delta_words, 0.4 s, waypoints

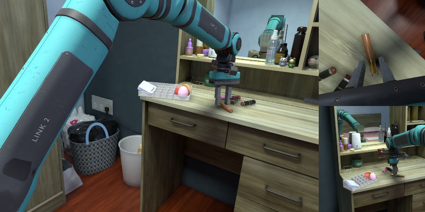R 262 273 896, 2 100 -8, -95 0 -31, 32. Camera 296, 1 32 95, 100 -5 0

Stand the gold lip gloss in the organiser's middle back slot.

R left 3 down 6 away 12 tipnear 30 tipright 10
